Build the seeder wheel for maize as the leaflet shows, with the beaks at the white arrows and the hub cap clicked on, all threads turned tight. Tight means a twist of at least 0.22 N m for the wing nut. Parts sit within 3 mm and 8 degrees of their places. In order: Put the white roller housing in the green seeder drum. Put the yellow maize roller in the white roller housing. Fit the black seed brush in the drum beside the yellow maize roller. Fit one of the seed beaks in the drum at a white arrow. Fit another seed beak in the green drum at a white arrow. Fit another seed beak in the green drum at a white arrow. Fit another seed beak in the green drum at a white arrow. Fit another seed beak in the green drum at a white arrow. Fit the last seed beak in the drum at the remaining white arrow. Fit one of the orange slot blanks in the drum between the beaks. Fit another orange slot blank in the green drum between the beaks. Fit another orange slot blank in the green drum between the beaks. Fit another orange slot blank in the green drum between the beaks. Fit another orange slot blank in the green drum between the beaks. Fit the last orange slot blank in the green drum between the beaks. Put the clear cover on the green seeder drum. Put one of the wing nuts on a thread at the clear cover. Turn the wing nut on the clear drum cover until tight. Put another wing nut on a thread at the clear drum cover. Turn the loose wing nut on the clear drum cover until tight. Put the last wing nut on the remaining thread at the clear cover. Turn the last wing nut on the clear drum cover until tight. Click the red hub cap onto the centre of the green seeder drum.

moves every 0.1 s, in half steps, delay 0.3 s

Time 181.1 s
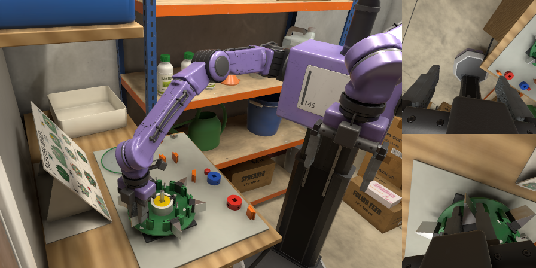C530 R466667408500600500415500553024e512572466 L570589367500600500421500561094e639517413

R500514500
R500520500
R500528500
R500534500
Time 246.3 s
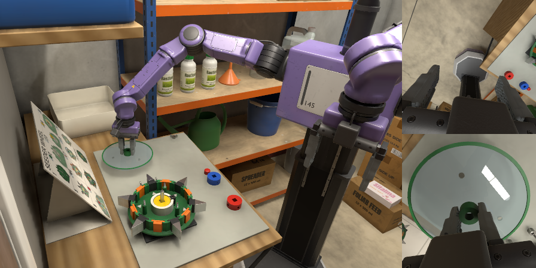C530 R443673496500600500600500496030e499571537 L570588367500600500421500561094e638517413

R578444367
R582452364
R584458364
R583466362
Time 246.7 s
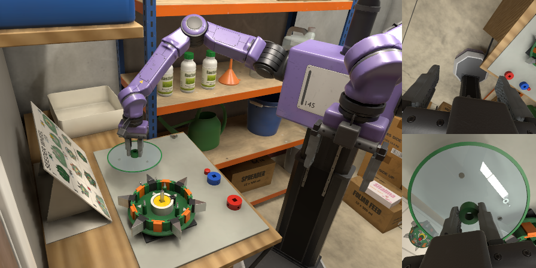C530 R455663476500600500600500496030e499562531 L570589367500600500421500561094e638517413

R583470360
R580480365
R577488371
R567498390
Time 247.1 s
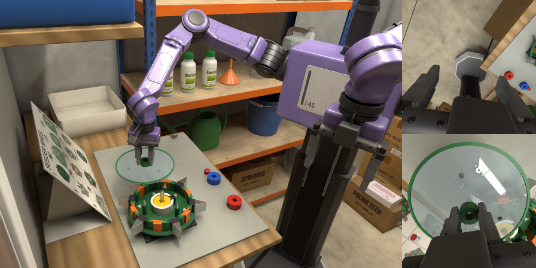C530 R467657455500600501600500496030e498556518 L570589367500600500421500561094e638517413

R555506411
R538514439
R523518463
R510514481
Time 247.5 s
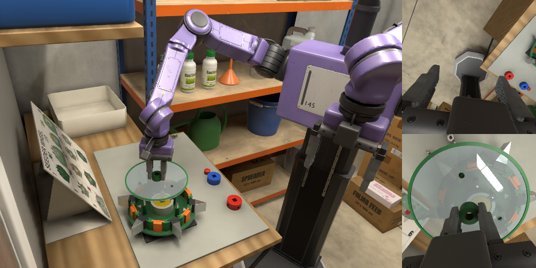C530 R478656436500600501600500496030e499555504 L570589367500600500421500561094e638517413

hold
hold
hold
hold
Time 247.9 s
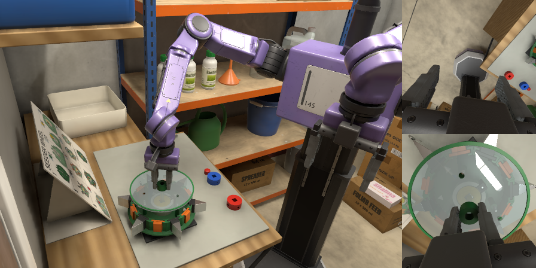C530 R481658432500600500600500496030e500557499 L570589367500600500421500561094e638517413

R500500500
R500502500
R500506500
R500508500
R500510502
R500510502e502500489
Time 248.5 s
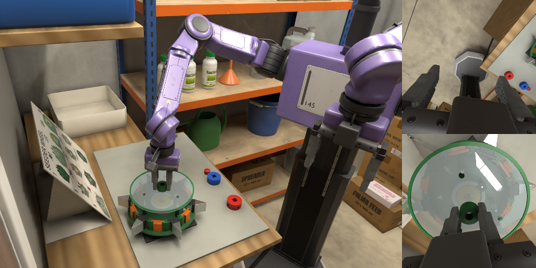C530 R481659431500600500600500496030e500557499 L570589367500600500421500561094e638517413

R500512502e502500489
R502514500e501502487
R502520500e498510490
R502526500
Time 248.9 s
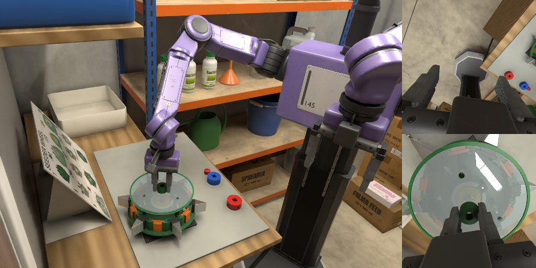C530 R481660432500600500600500496030e500557498 L570589367500600500421500561094e638517413

R500532500
R500532500500498500500
R500528500
R500520500
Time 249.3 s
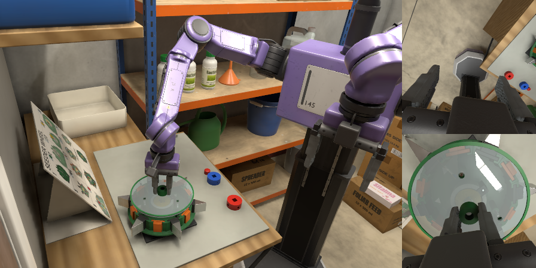C530 R481664431500600500600500496030e499559496 L570589367500600500421500561094e638517413

hold
hold
hold
hold
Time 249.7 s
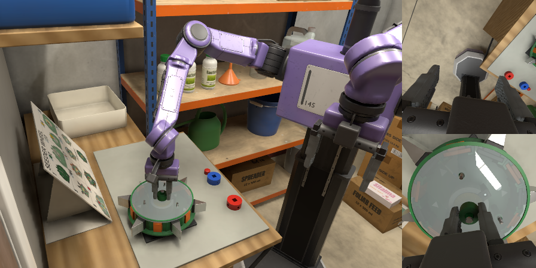C530 R481668431500600500600500497030e499562495 L570589367500600500421500561094e638517413

R500502502500500500510
R500502502500500500509
hold
R500500500
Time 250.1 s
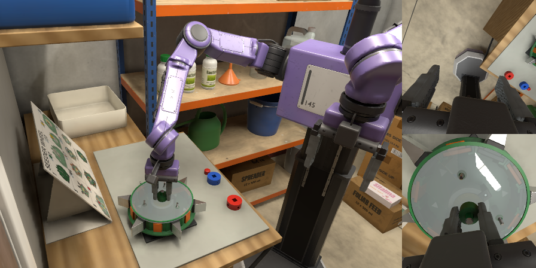C530 R481668431500600500600500497032e499562495 L570589367500600500421500561094e638517413

hold
R500492500
R500482500
R500464500
R500446502
R497426515
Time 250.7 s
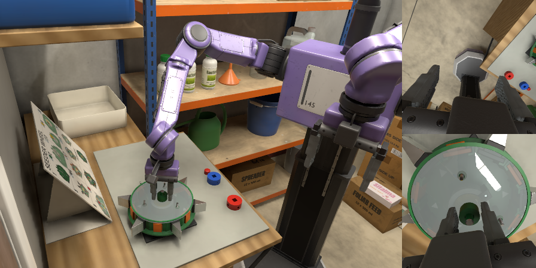C530 R481668432500600500600500497039e499561495 L570589367500600500421500561094e638517413

R493414536500496500484
R483428577500492500500
R476456618500486500500
R471502643502482500500
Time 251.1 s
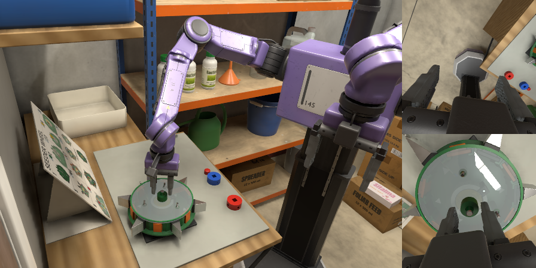C530 R481660433500600500600500497039e500556501 L570589367500600500421500561094e638517413

R470542651502480500500
R474580640502480500500e497536595
R478604621502482500500e496546566
R486610589502484500500e490550533
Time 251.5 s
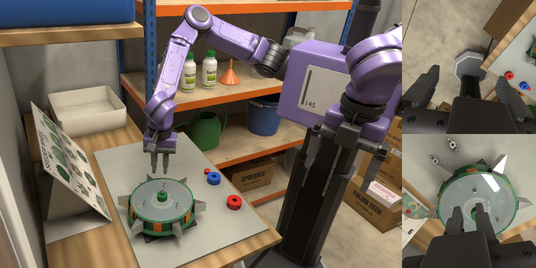C530 R477653450499600500600501504023e499554520 L570589367500600500421500561094e638517413

R490604559502486500500e489544506
R494580532500490500500
R497558515500494500500
R499532504
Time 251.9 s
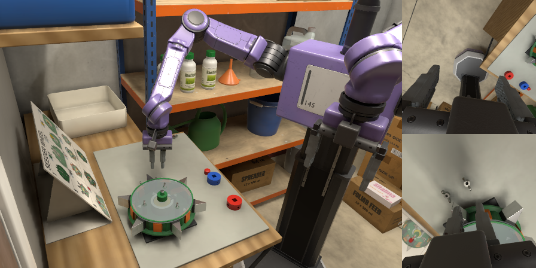C530 R473669468500600500599500514023e498561528 L570589367500600500421500561094e639517413

hold
hold
hold
hold
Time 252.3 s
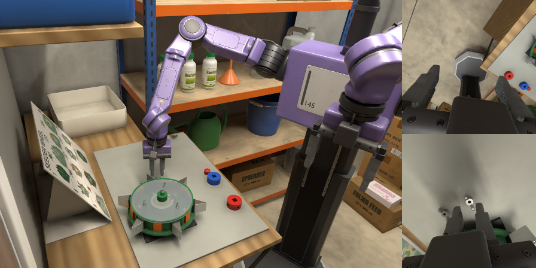C530 R473678471500600500598500517023e497565526 L570589367500600500421500561094e639517413

R502504500
R502510500
R502522500
R502532500
R502540500
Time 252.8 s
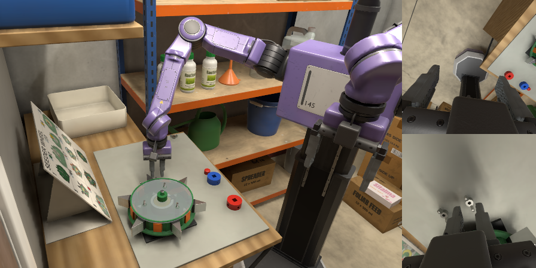C530 R473679471500600500598500517023e497565526 L570589367500600500421500561094e638517413

R500540500
R500534500
R500524500
R500514500
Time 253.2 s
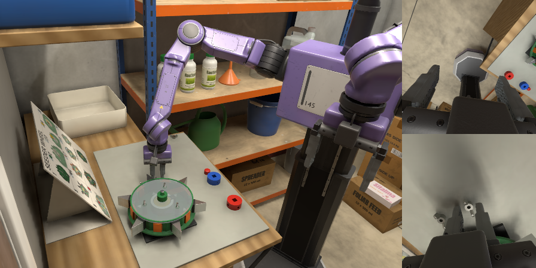C530 R473684471500600500599500517023e496568523 L570589367500600500421500561094e639517413

R500506500500500500477
hold
hold
hold
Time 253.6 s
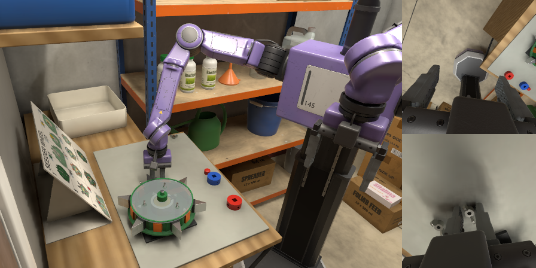C530 R473687471500600500599500517022e496569521 L570589367500600500421500561094e638517413

R500498500
R500486500500508500500
R502466498500516500500
R503432495500534500500
R505400487500548500500
R512372469500560500500
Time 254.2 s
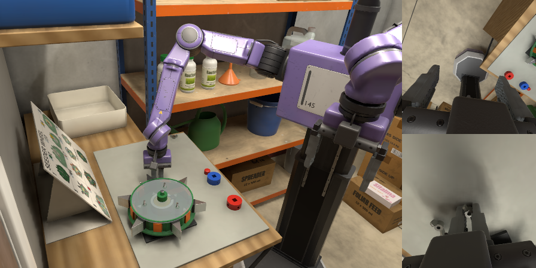C530 R473687471500600500599500515013e496568522 L570589367500600500421500561094e638517413

R520364447500566500500
R530386420502570500500
R538422398502570500500
R539470394502562500500
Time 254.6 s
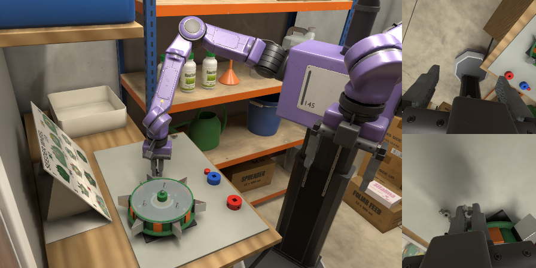C530 R474671468500600500599500490013e499560528 L570589367500600500421500561094e638517413

R535506405500552500500e495494409
R524526432498536498500e495506427
R516530460e496510452
R508522482e497510476
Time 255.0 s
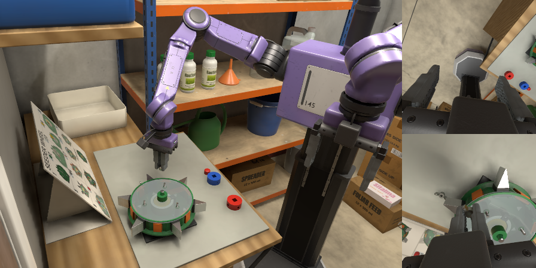C530 R479659453500600501589501455013e499555516 L570589367500600500421500561094e638517413

Re498506490
hold
hold
hold
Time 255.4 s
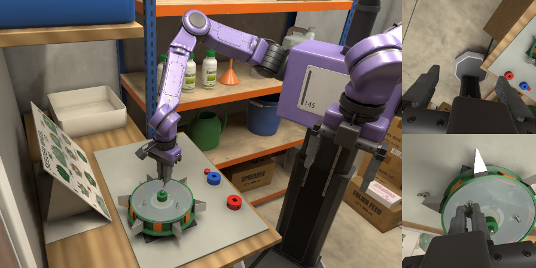C530 R482664446501600500583500444013e498557510 L570589367500600500421500561094e638517413

R500502500
R498504500500498502500
R498508500
R498510500
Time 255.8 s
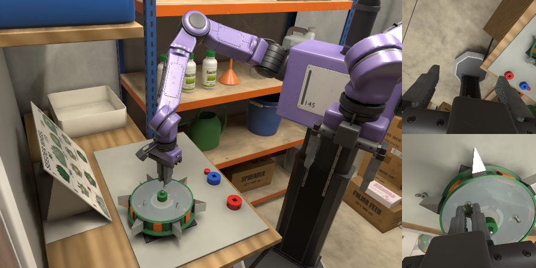C530 R482664446500600500583500444013e498557510 L570589367500600500421500561094e638517413

R500512500
R502512500
R500512500
R500510500
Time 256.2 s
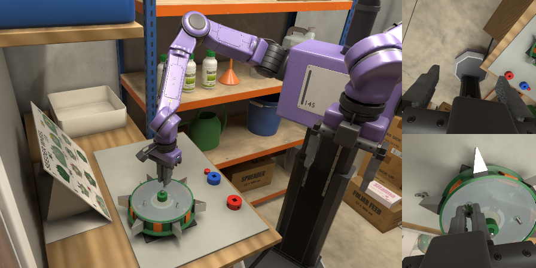C530 R482665446500600500584500445013e498557509 L570589367500600500421500561094e638517413

R500508500
R500508500
hold
hold
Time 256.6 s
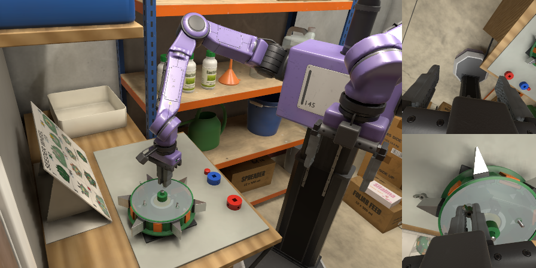C530 R482667446500600500584500445013e498558509 L570589367500600500421500561094e638517413

hold
hold
R500502500500538500500
R500502500500576500500
R500502500500618500500
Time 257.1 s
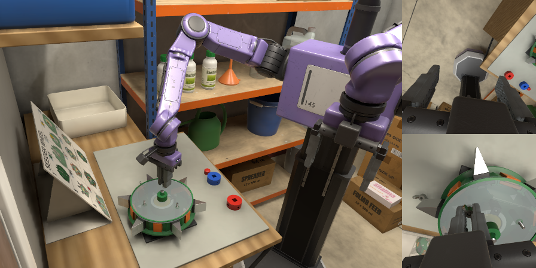C530 R482667446500600500583500445013e498559508 L570589367500600500421500561094e638517413

R500502500500642500500
R500502500500656500500
R500502500500660500500
R500504500500650500500e504492489
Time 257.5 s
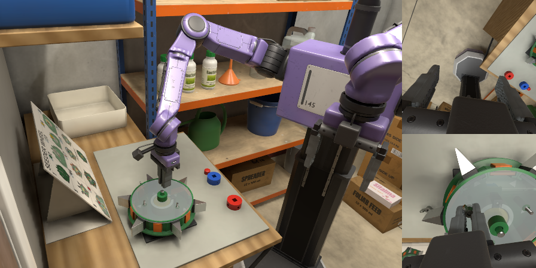C530 R482667446500600500546500411013e498558508 L570589367500600500421500561094e638517413

R500504500500634500523
R500504500500592500500
R500502500500552500500
hold
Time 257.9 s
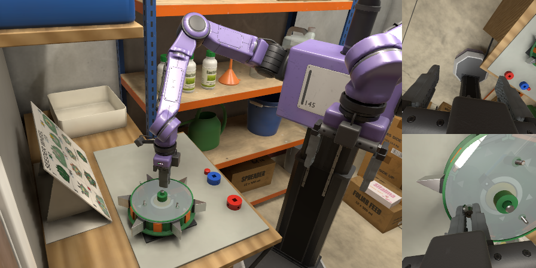C530 R482668446500600500465500406021e498557507 L570589367500600500421500561094e638517413

R498498500500502500500
R489496506500472500500
R479496515500446500500
R468496533500444500500
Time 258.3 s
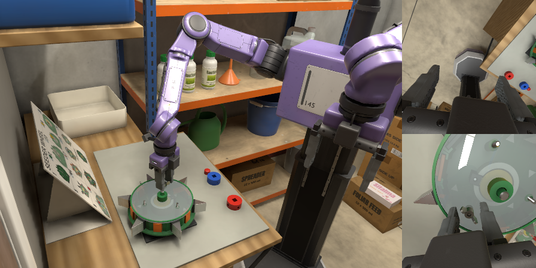C530 R482668446500600500445500416036e498557506 L570589367500600500421500561094e638517413

R468498550500456500500
R488500558500470500500
R517500554500478500500
R548500535500482500500
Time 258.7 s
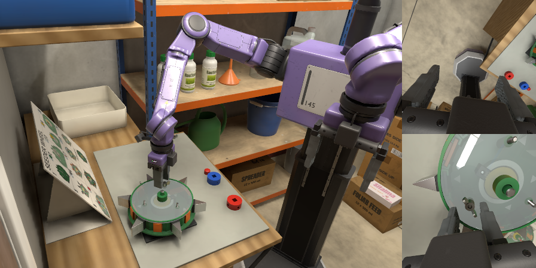C530 R478667450500600500469500405036e498558511 L570589367500600500421500561094e638517413

R568500514502482500500
R573500487502482500500
R564500464502482500500
R530498449500482500500
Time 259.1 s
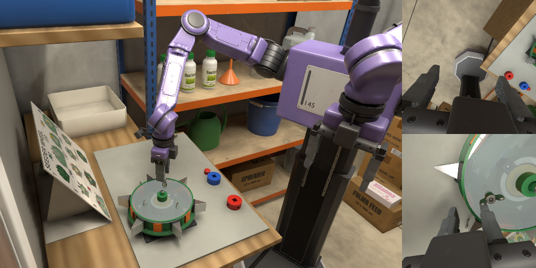C530 R482667456500600500480500402036e498556517 L570589367500600500421500561094e638517413

R497500446500482500500
R458500456500482500500
R433500471500482500500
R422500496498482500500
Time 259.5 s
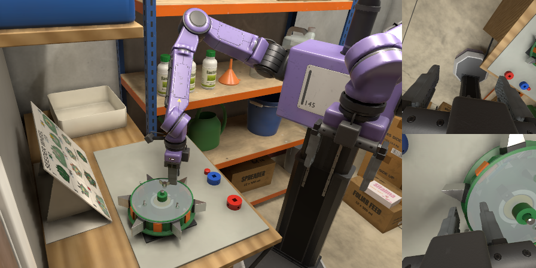C530 R489667451500600501490501401036e499556511 L570588367500600500421500562094e638517413

R422498518498482500500
R445500542498482500500
R479500554500482500500
R519500553500482500500
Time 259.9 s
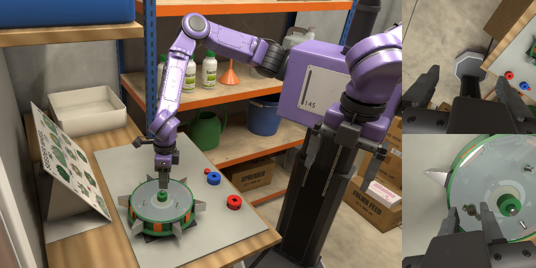C530 R478667448500600501500501400036e498559509 L570589366500600500421500561094e639517413

R550500543500482502500e508480537
R570500522500482500500e508478517
R575500497500482500500
R558498474502482500500
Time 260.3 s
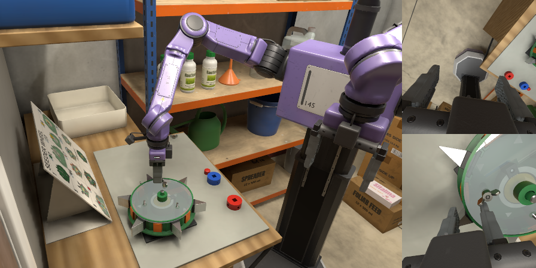C530 R478667455500600500510500400036e498558517 L570589367500600500421500561094e638517413

R531500455500482500500
R493500446500482500500
R460500445500482498500
R433500461500482500500
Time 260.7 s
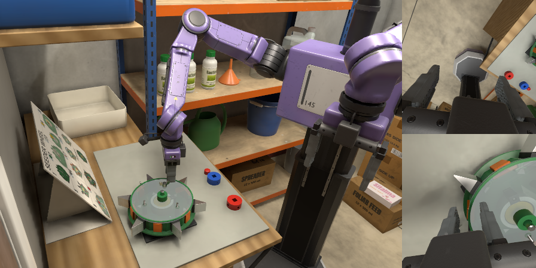C530 R487667454499600500519501402036e498556514 L570588367500600500421500561094e638517413

R421498482500482500500
R428500509500482500500
R450500533500482500500
R484500552498482500500
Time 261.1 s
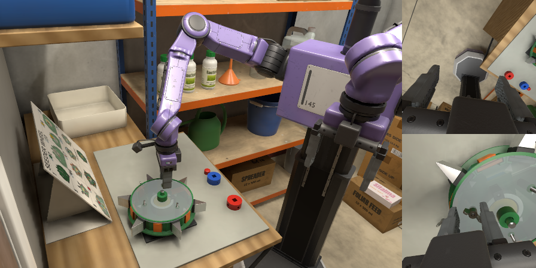C530 R479667447500600501529501404036e498559508 L570589367500600500421500561094e638517413

R518500557498482500500
R549500551500482500500
R568500533500482500500
R571500506502482500500
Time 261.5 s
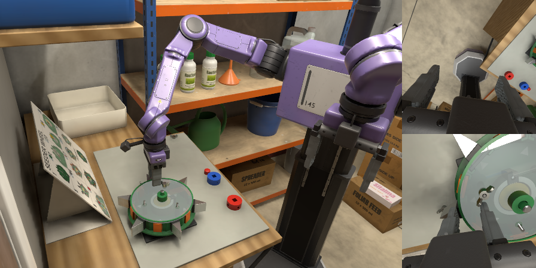C530 R474667452500600500539500408037e497560514 L570589366500600500421500561094e638517413

R557498478500482500500
R527498453502482500500
R496500440502482500500
R461500439500482500500
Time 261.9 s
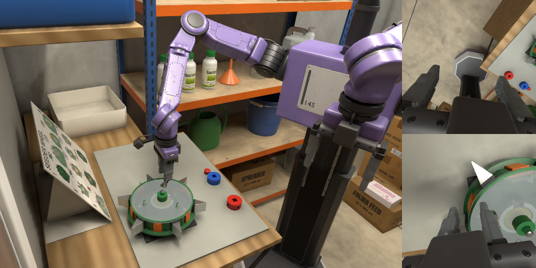C530 R484667456499600500547500412036e498557517 L570588367500600500421500562094e638517413

R438500448500482498500
R427500472498482500500
R433500500498482500500
R456500532498482500500
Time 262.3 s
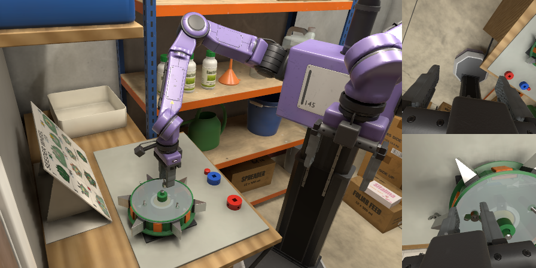C530 R481667447500600501556501417036e498559509 L570588367500600500421500562094e638517413

R482498553498482500500
R515500564500482500500
R543500560500482500500e507478554
R562500540500482500500e508480537
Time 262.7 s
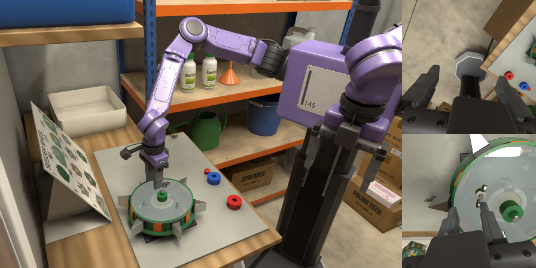C530 R472667448500600500564500423037e497561511 L570589366500600500421500561094e639517413

R566500513500482500500
R550498477502482500500
R529500451502482500500
R505502444502482500500
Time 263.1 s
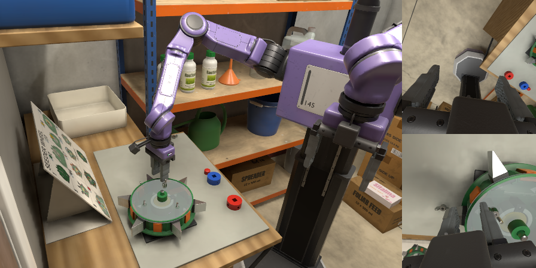C530 R480667456500600500571500430036e498559518 L570589367500600500421500562094e638517413

R491502449500476500500
R491504465498442500500
R495504478498408498464
R500504490500416500500
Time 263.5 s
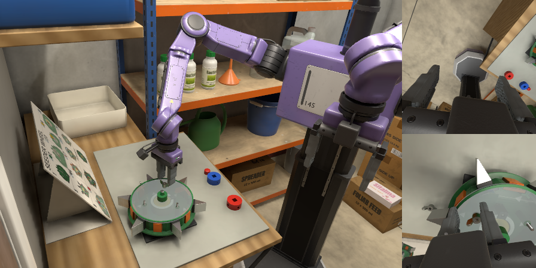C530 R482668449500600501578501438036e498559511 L570589367500600500421500562094e638517413

R500502498500446500500
hold
R500500498500500500500
R500500498500534500500
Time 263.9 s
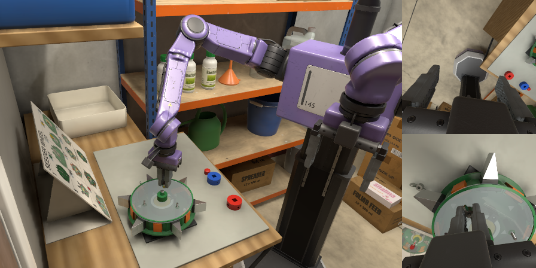C530 R482668446500600501597500474013e497560509 L570588367500600500421500561094e638517413

R500500498500574500500
R500500498500614500500
R500500498500638500500
R500500498500642502500e503492493
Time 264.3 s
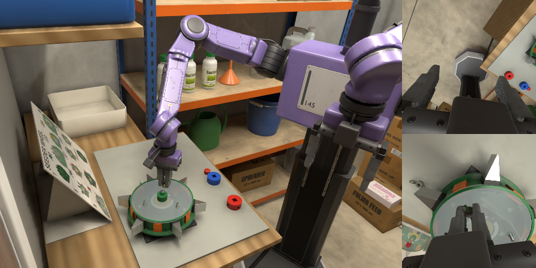C530 R482668446500600501593500463013e497560509 L570589367500600500421500561094e638517413

R500500498500630502500
R500500498500592502500
hold
hold
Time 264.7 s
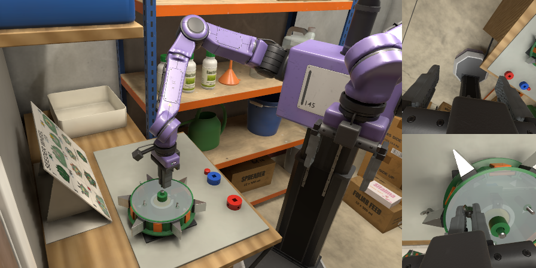C530 R482668446500600500545500411013e497559509 L570588367500600500421500561094e638517413

hold
hold
hold
R498500498500504500514
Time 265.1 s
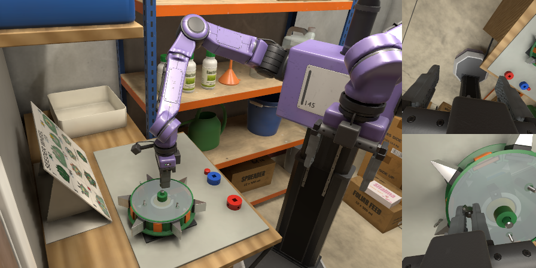C530 R482668446500600500526500403013e498559508 L570589367500600500421500561094e638517413

hold
hold
hold
R502490502
R502472502
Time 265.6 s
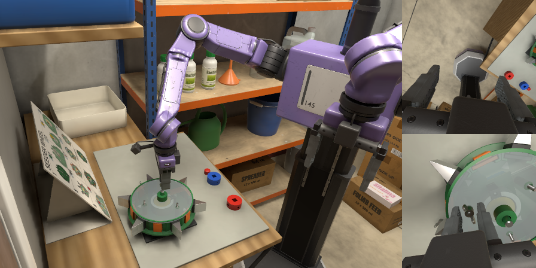C530 R482668446500600500524500403027e498559508 L570589367500600500421500561094e638517413

R497456505500508500500
R490450510501520496500
R474456524502542489493
R455470540500570482500
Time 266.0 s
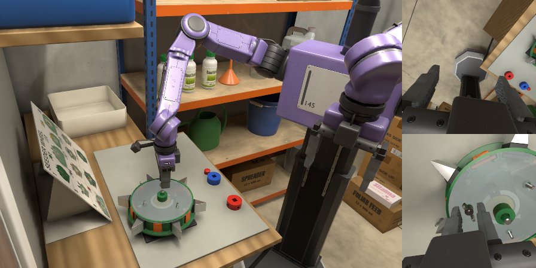C530 R482665446500600500523500403027e498558510 L570589367500600500421500561094e638517413

R438488556499596474500
R427504562494610471500
R425518563490618470500
R432526555486620472500e497548566
